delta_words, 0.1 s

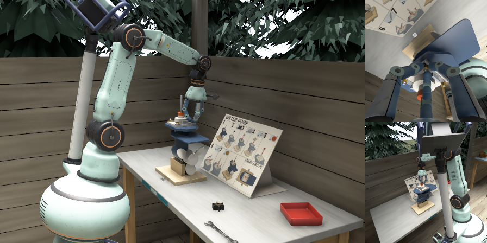R 47 317 1641, -12 99 4, -70 -6 -71, 12, tips 0 -14 147, 12 7 147, -10 9 146. Base. Camera 1313, 0 20 98, 100 0 0

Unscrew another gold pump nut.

R down 1 away 1 tipaway 0 close 2t500501500i495497500m495500500 B500500500
